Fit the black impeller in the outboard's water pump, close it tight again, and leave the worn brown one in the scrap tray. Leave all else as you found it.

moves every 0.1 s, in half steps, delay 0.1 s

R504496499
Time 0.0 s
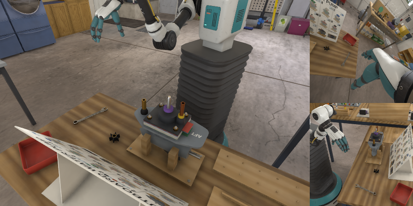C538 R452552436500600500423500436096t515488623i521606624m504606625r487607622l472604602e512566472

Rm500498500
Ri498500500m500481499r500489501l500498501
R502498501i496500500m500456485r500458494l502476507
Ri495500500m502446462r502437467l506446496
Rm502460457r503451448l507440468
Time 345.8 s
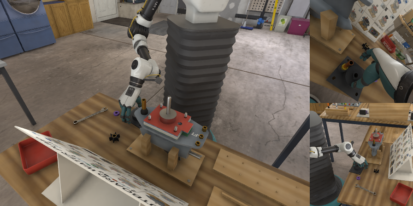C538 R475630399502600502448503415082t516492623i524589625m507589625r490540566l479539559e476563497

Rt502511501
R497514501t502512501
R497506501t502513501
R496496499t500510501i500498500m500497500
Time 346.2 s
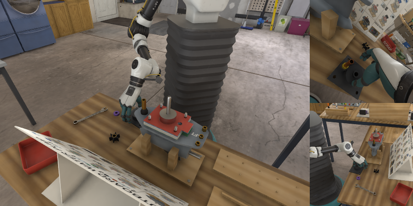C538 R475629400503600502448503415078t516496624i524589625m507589625r490540566l479539559e476562497

R497486497t499509501
R499468496t498504501i500499500m500499500
R503448497496500505500t499511500i500495500m500496499r500500499l500500499
R509428486499500510500t500518500i499491500m500492499r500500497l500500497
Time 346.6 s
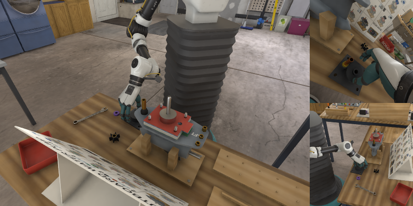C538 R474627399501600501447501415069t516504625i524587625m507587625r490540566l479539559e475561498

R516416465499500515500t501525497i499488499m499488498
R524406443498500518500t500495500i500504500m500504501r500500501l500500501
R532396426496502518500m500508501l500500502
R538392420495502513500
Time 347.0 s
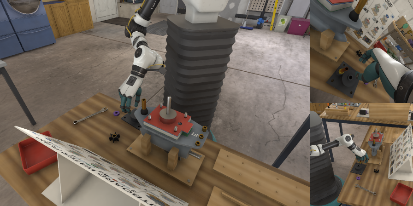C538 R477610392492600499448495415050t515517624i523582625m506582625r490540564l478539558e477564491

R543390418495502507500
R550394416495502502500r500500501
R559402415497500497500
R570408414499498491500
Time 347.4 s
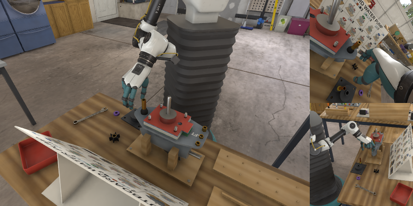C538 R485591377488599496446490416064t515507625i523586625m506587625r490540566l478539559e491571471

R579414417500496487500
R584418421503492486500
R586420428504488489500
R578428440505486491500
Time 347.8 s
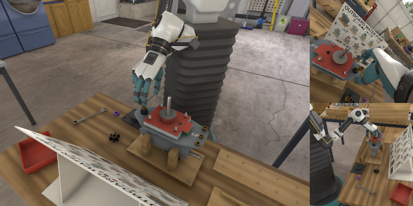C538 R499575361496600497449495414065t515507625i523587625m506587625r490540566l478539559e509569449

R562442454505488493500
R541462472504492495500
hold
hold
